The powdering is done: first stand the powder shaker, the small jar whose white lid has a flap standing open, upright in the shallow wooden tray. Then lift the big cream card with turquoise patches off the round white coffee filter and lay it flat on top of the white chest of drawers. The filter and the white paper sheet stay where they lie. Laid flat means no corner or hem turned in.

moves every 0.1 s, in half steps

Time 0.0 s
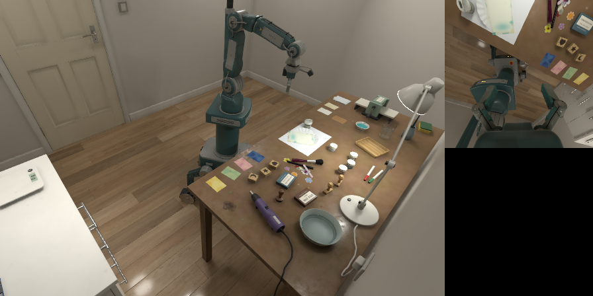C540 R591648548499600500473500404070

R498498500
R506506506
R519520515500498500500
R535536525
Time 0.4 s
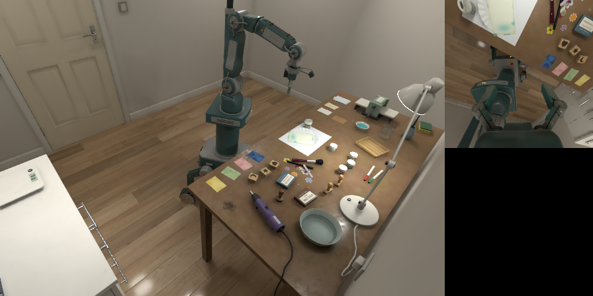C540 R594652550499600500474500403070

R551550534500496500500
R561564542
R566570546500496498500
R568572549500496498500
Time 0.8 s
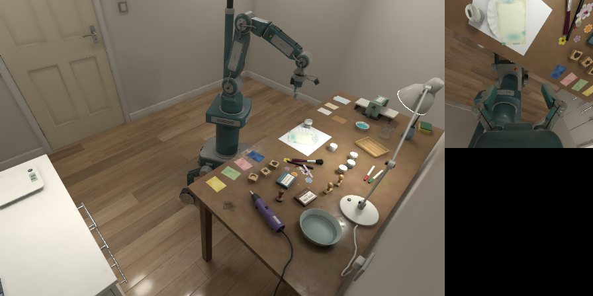C540 R608666560499600500477500403070

R568572551500496498500
R570572551500494498500
R570572549
R570572549500496498500
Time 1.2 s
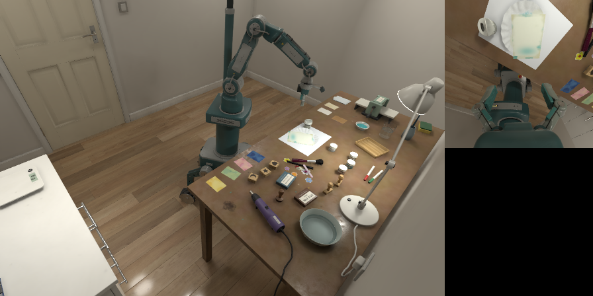C540 R623683571499600500480499402070

R570572549500494498500
R570572549
R568574549502496498500
R564568546502496498500
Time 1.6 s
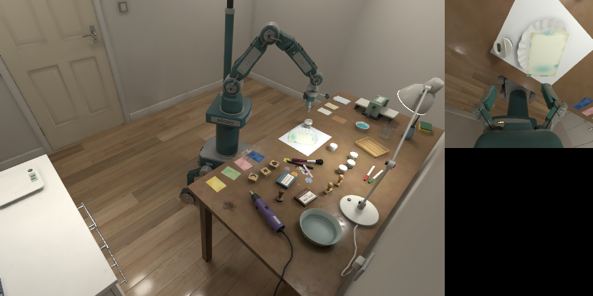C540 R638699581499600500484500401070

R561562542500496498500
R549548534500496498500
R531532523
R518518513
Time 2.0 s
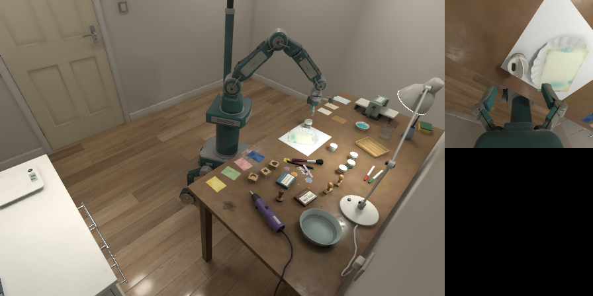C540 R648709588499600500486500401070

R508504504
R500498500
hold
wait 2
R498496498
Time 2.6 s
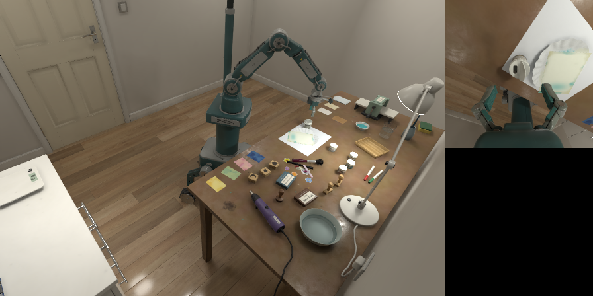C540 R648710589500600500486500401070

R496494498
R496494498
hold
hold
R498518498500498498500
